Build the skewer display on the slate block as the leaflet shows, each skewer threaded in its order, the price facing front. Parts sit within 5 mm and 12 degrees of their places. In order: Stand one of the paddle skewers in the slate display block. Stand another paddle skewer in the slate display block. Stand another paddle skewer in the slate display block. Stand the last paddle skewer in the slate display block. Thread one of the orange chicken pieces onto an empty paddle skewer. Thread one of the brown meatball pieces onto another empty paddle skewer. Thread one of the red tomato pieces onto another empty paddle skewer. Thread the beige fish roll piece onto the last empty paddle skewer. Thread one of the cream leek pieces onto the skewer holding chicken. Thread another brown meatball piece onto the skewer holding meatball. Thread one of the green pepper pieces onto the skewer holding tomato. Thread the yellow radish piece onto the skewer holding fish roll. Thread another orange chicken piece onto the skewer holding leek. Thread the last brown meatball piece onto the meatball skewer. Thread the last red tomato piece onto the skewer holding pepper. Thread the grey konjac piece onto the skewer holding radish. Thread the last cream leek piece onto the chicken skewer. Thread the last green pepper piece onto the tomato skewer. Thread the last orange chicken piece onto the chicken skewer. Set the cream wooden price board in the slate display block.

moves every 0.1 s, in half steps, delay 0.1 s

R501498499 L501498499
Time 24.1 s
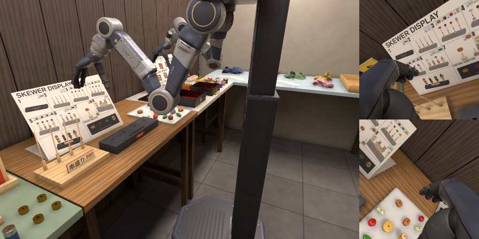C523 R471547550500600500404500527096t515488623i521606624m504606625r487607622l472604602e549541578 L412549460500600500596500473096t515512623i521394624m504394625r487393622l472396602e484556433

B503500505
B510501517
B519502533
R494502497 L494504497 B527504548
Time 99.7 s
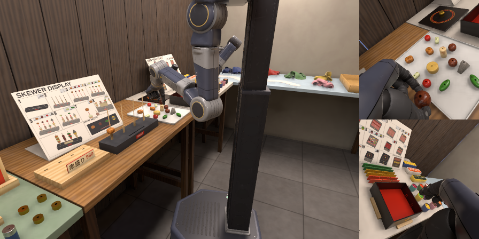C523 R562558625491594533476466591096t515488623i521606624m504606625r487607622l472604602e535564540 L472586523524595520564500423013t515473624i515435625m507456563r489457556l478458551e521564434

L467468449500464500500
L467470449499462501500
L464472449499462501500
L462474450500464500500
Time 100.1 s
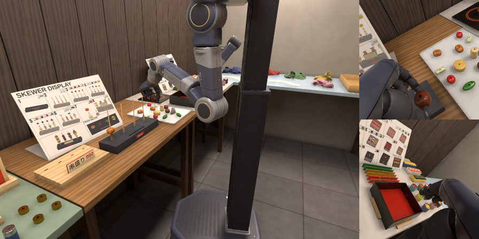C523 R562558625491594533476466591096t515488623i521606624m504606625r487607622l472604602e535564540 L463579511516595526585500447013t515473624i515435625m507456563r489457556l478458551e526563432

L462476450500464500500
L462476447500464500500
L461478446500462500500
L461480446499462501500
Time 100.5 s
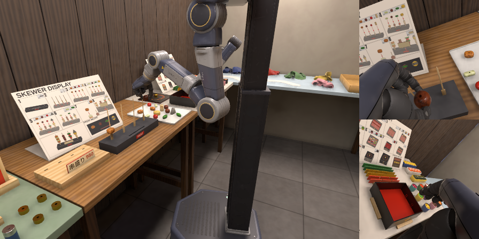C523 R562558625491594533476466591096t515488623i521606624m504606625r487607622l472604602e535564540 L455574501510595530595500469013t515473624i515435625m507456563r489457556l478458551e527563432

L460480447499464501500
L457480447499464499500
L455482449500462500500
L454484447500462500500
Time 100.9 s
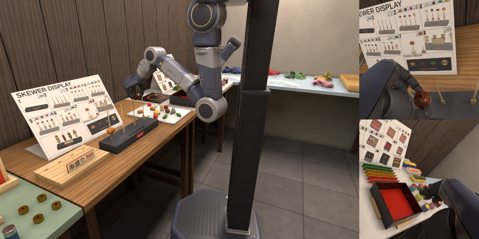C523 R562558625491594533476466591096t515488623i521606624m504606625r487607622l472604602e535564540 L444569488500595531600500501013t515473624i515435625m507456563r489457556l478458551e524564434

L454484447500464500500
L455484451499466501500
L466488463499472501500
L478494474500480500500
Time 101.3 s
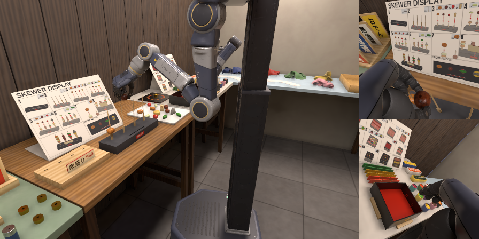C523 R562558625491594533476466591096t515488623i521606624m504606625r487607622l472604602e535564540 L434566478492595530597500526013t515473624i515435625m507456563r489457556l478458551e519564437

L489496486500490500500
Lt502489498i501509498m500499500
hold
hold
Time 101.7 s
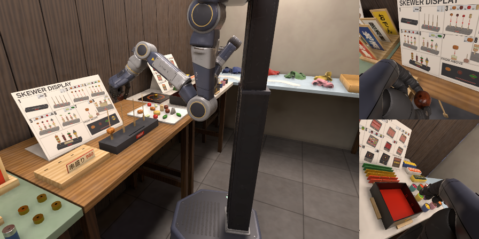C523 R562558625491594533476466591096t515488623i521606624m504606625r487607622l472604602e535564540 L432566477491595530595500530013t516472624i515434625m507455563r489457556l478458551e518564437

hold
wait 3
L503498500
hold
Lt500491497i502511497
